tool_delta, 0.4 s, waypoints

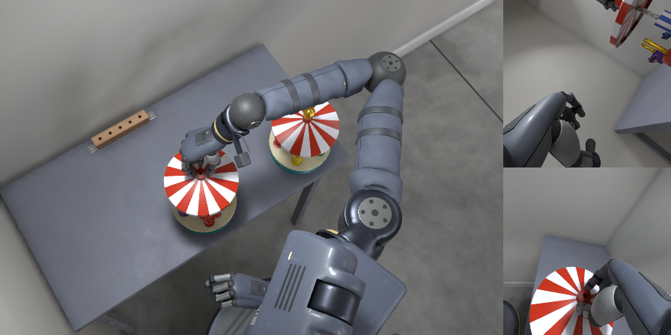R -69 1171 425, 1 98 -22, -100 -2 -9, 9, tips 15 29 124, 15 62 125, 7 45 62, -10 42 56, -22 42 51. L -35 1286 171, -79 60 -15, 62 75 -24, 25, tips 16 -19 107, 17 -75 107, 6 -43 74, -10 -40 66, -21 -39 59. Base. Camera 2216, 4 94 35, 100 -4 0

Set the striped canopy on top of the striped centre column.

R491499539500500500491t502520494i503481493m500500500r500500500l501499500 L500500500500500500499t500499500i500500500m500500499r500500500l500500500 B500500500
